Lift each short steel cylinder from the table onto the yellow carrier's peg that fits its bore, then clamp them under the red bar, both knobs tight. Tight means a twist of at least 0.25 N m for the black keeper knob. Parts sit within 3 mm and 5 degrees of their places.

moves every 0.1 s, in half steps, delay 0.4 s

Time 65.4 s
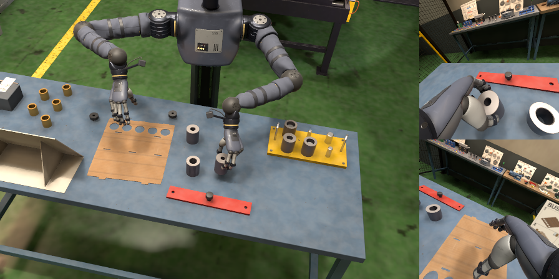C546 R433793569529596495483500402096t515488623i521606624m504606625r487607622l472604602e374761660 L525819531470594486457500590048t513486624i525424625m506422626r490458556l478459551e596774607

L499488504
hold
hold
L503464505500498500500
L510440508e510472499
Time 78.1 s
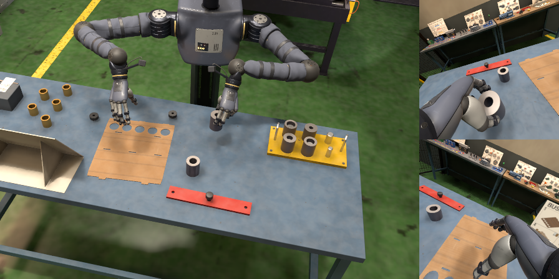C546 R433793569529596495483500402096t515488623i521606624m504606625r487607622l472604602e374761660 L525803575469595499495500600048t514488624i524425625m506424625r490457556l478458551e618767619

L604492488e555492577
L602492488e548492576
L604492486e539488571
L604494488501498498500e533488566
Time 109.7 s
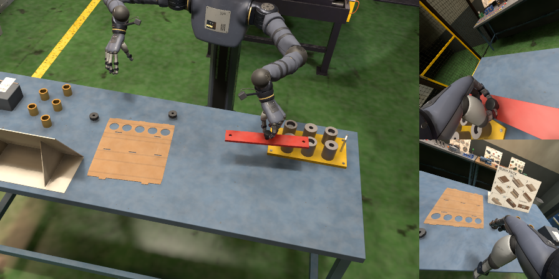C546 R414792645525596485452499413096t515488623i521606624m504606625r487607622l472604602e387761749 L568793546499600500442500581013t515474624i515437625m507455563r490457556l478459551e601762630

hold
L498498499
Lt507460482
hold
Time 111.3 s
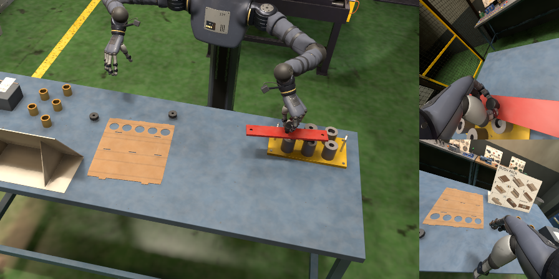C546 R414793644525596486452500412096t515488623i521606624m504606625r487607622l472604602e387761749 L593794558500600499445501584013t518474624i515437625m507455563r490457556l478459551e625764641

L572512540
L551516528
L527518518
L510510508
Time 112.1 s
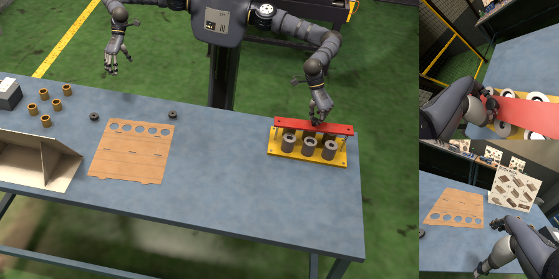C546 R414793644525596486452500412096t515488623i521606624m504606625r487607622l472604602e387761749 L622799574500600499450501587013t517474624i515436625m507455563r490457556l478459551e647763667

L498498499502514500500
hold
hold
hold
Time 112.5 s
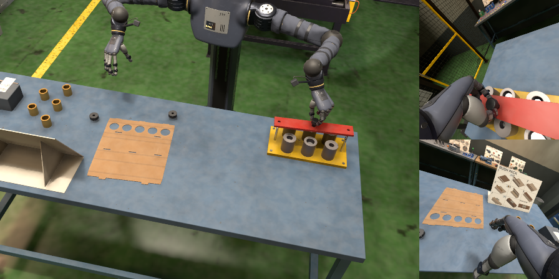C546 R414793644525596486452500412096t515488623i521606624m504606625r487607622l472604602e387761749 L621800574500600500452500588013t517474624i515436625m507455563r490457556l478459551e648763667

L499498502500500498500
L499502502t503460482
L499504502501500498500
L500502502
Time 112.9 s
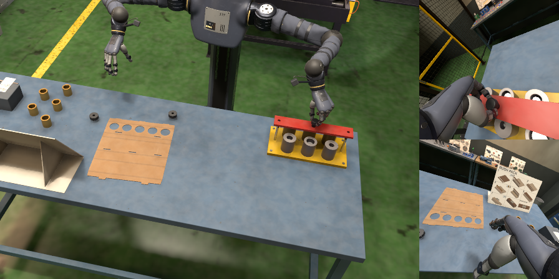C546 R414793644525596486452500412096t515488623i521606624m504606625r487607622l472604602e387761749 L621800573500600500456500590013t517474624i515436625m507455563r490457556l478459551e648763667

L500504502
L500508502
L499514502
L499524502
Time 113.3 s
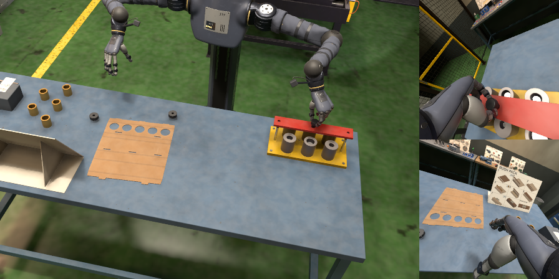C546 R414793644525596486452500412096t515488623i521606624m504606625r487607622l472604602e387761749 L621801574502600501456500590013t516474624i515436625m507455563r490457556l478459551e648763667

L498534500
L500544500
L500550500
L502554500
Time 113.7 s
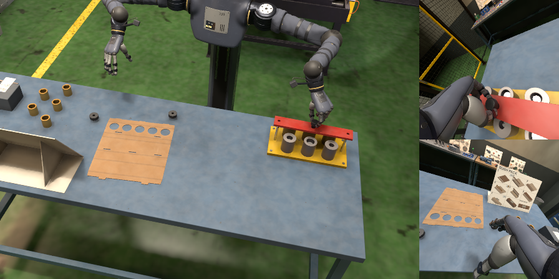C546 R414793645525596485452500412096t515488623i521606624m504606625r487607622l472604602e387761749 L621802574502600500455501590013t515473624i515436625m507455563r490457556l478459551e648763667

L501546498
hold
hold
hold
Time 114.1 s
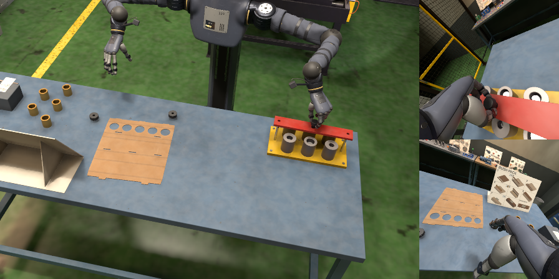C546 R413793645526596485452499412096t515488623i521606624m504606625r487607622l472604602e387761749 L621806574502600500455501589006t516469623i516440624m507455563r490457556l478459551e648763668

hold
hold
L502496500
L502496500
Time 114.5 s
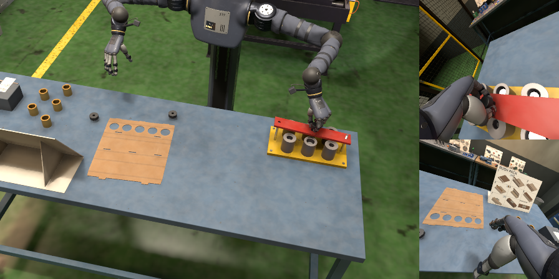C546 R414793644525596486452500412096t515488623i521606624m504606625r487607622l472604602e387762748 L621810574501600501456500590004t517466622i516440624m507455563r490457556l478459551e648764668

hold
hold
hold
L500492502499500496500
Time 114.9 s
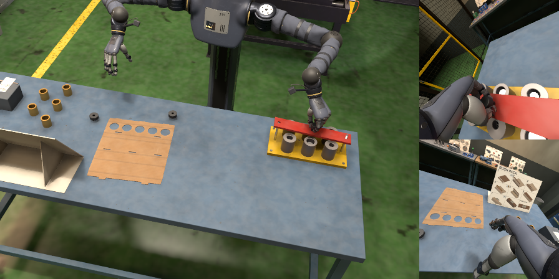C546 R414793644525596486452500412096t515488623i521606624m504606625r487607622l472604602e387761749 L621810573502600501456500590004t517467622i516440624m507455563r490457556l478459551e648764667

L499488502496500493500
L498486500496500493500
L499488502498500492500
L499492502498500492500
hold
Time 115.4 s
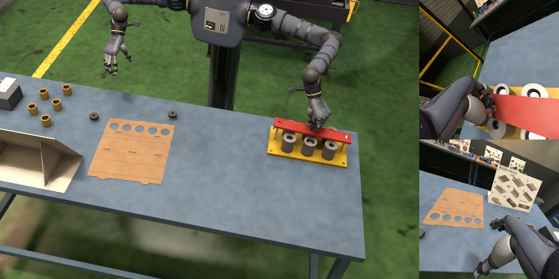C546 R414793644525596486452500412096t515488623i521606624m504606625r487607622l472604602e387761749 L621809574503600500456501590004t517466622i516440624m507455563r490457556l478459551e648764667

hold
L500496502500500498500
hold
hold
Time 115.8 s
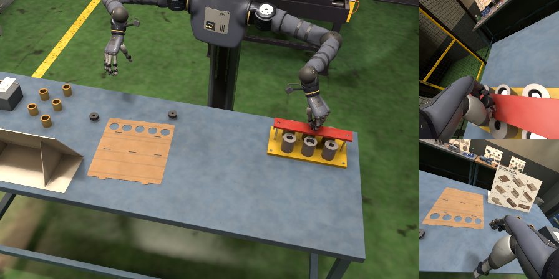C546 R414793644525596486452500412096t515488623i521606624m504606625r487607622l472604602e387761749 L621808574508600498456505590004t517466622i516440624m507455563r490457556l478459551e648764667

L498500500
L498504500
L498508500501500498500
L497510503
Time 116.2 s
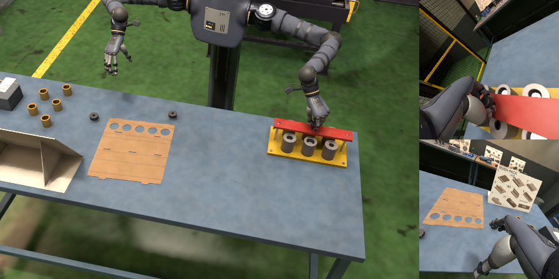C546 R414793644525596486452500412096t515488623i521606624m504606625r487607622l472604602e387761749 L621808574509600498456505590004t517466622i516440624m507455563r490457556l478459551e648764667

L497512503
L499514502
L498512500
L498508500
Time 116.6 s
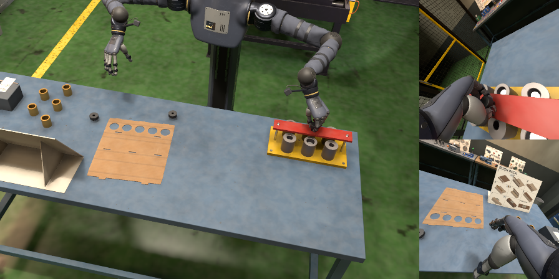C546 R414793644525596486452500412096t515488623i521606624m504606625r487607622l472604602e387761749 L621810574510600499456505589004t516466622i516440624m507455563r490457556l478459551e647764666

L498502500
hold
hold
L500500502500498500500t501483494i503520492
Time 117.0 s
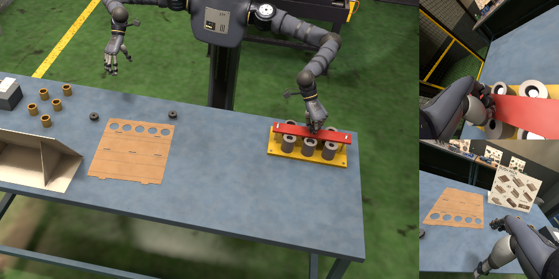C546 R414793644525596486452500412096t515488623i521606624m504606625r487607622l472604602e387761749 L621814574510600499456505589004t516466622i516440624m507455563r490457556l478459551e647765666

Lt501500500i500501500
Lt500502500i500499500
Lt500503500i500498500
Lt500504500i500498500
Lt500509501i500492500m500500502r500501502l500501502
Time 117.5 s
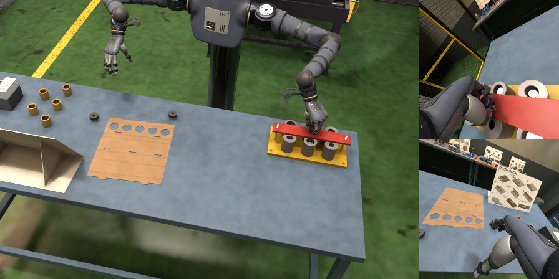C546 R414793644525596486452500412096t515488623i521606624m504606625r487607622l472604602e387761749 L621814574509600499455505589005t516466622i516439625m507455563r490457556l478459551e647765666

Lt499521502i500481500m500503504r500503503l500501504
Lt499533501i500472500m500500506r500501505l500501503
Lt499538499m500500506r500501503l501501505
Lt500533497m500500506r500500502
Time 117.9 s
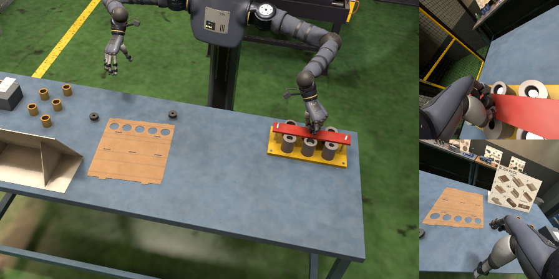C546 R414793644525596486452500412096t515488623i521606624m504606625r487607622l472604602e387761749 L621814574509600499455505589009t516469622i516436625m507455563r490457556l478459551e647765666

Lt500508499m500500505r500499504l501501504
L500498500t500492501r500499504l500500502
L498484500t500487502m499500502
L498468500r500501502l500500501
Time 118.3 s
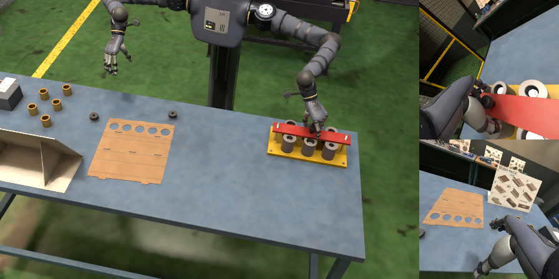C546 R414793644525596486452500412096t515488623i521606624m504606625r487607622l472604602e387761749 L621814574510600499455505589058t515505623i516408625m507456569r490459561l478460556e647765666

L500456500m500500501e502488500
L500450500e502486500
L500454500r500501501
L500468500
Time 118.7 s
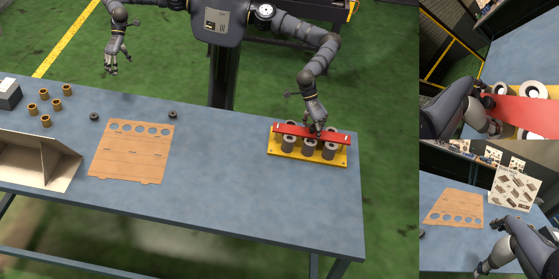C546 R414793644525596486452500412096t515488623i521606624m504606625r487607622l472604602e387761749 L621812574510600499455505589055t515502624i516407625m506456574r490458565l478461559e647765666

L500484500
L500494500
hold
hold
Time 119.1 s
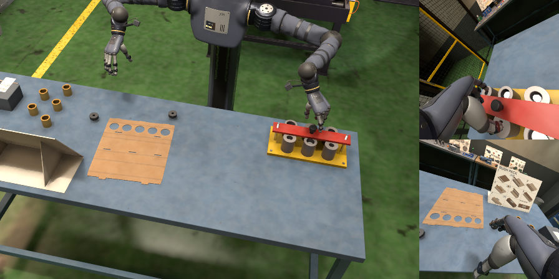C546 R414793644525596486452500412096t515488623i521606624m504606625r487607622l472604602e387762749 L620803574510600499455505589054t515500624i516407625m506456574r490460566l479461560e647763666

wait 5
Lm500500501
Lt500503501i502496501m499499512
Lt500507500i505493500m498486534
Lt500510499i506491499m499463546
Lt500509499i506492499m501443538
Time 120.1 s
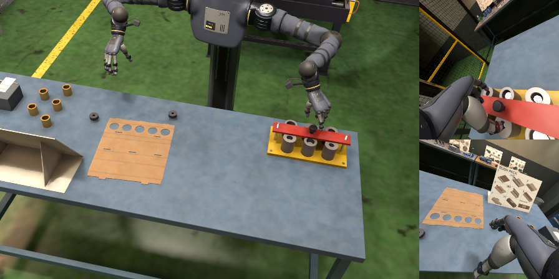C546 R414793644525596486452500412096t515488623i521606624m504606625r487607622l472604602e387762749 L620801574510600499455505589054t515500624i516407625m506456574r490460566l479461560e647763666

Li504494499m502457519
Lm501473502
Lm500488499
Lm500492499
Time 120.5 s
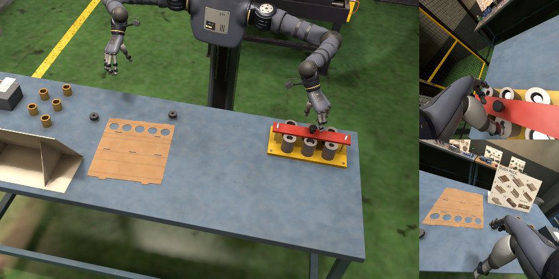C546 R414793644525596486452500412096t515488623i521606624m504606625r487607622l472604602e387762749 L620801574510600499455505589077t515508624i521399625m505435616r490460566l479461560e647763666

hold
hold
hold
hold
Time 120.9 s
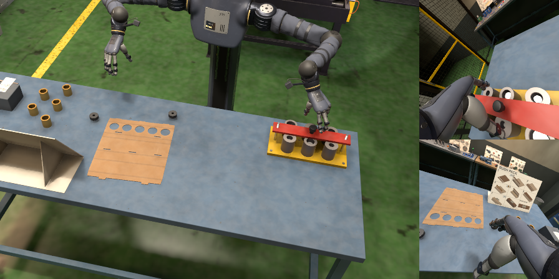C546 R414793644525596486452500412096t515488623i521606624m504606625r487607622l472604602e387762749 L620801574510600499455505589096t515512623i524396625m506396625r490460566l479461560e647763666

L475500506t500488502i500507501m500507500
L448500515t500483502i500512501m500512500
L423500522t500485501i500510500m500512500
L407500526500502500500t500490500m500512500
L398500528500508500500t500498500i500506499m500510500
L400500529502512500500t500497500i500503500m500505500
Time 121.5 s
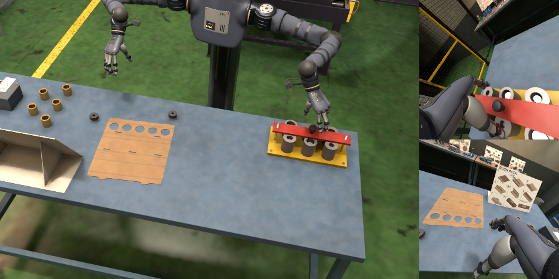C546 R414793644525596486452500412096t515488623i521606624m504606625r487607622l472604602e387762749 L619801574509600499455505589096t515510624i524398625m506395625r490460566l479461560e647763665

L400500529502518501500i500504500m500504500
L398500528503524503500t500501500i500499500m500501500e473502468
L398500528502526501500t500491500i500505500m500506499r500500498l500500499e471502466
L400500528502528501500t500499500i500502500m500501500r499500500l501500500e466506465
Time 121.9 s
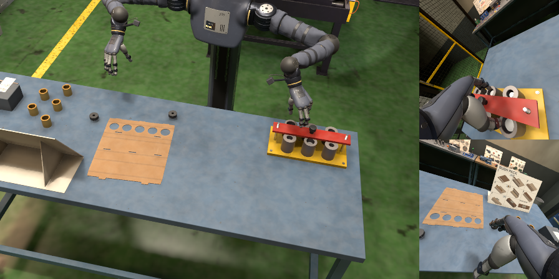C546 R414793644525596486452500412096t515488623i521606624m504606625r487607622l472604602e387762749 L600801580510600498457506590069t515494625i524409626m506411625r490460566l479461560e643765659

L400500529502530501500t500490499i500505500m500506499r500500499l500500499e462506464
L400500529503532503500t500503499i500500499m500498500r500500501l500500501e460506465
L400500529503532503500m500498500e456508464
L398500528503534503500e451504463
